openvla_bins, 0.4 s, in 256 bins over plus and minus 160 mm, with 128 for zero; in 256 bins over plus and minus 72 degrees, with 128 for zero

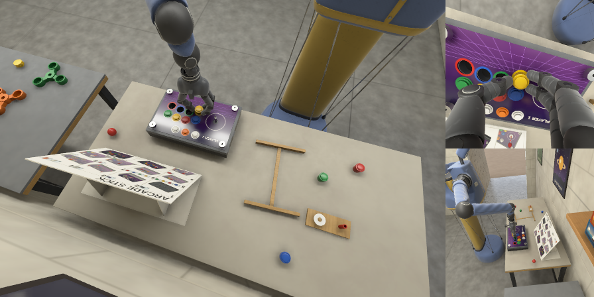R -99 -163 813, 1 39 92, 99 9 -5, 24, tips 0 -24 176, 15 23 178, -15 23 178. Base. Camera 765, -1 -40 -92

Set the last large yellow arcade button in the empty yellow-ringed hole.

128 128 128 128 128 128 53 128 123 129 128 133 129 128 133 129 128 128 128
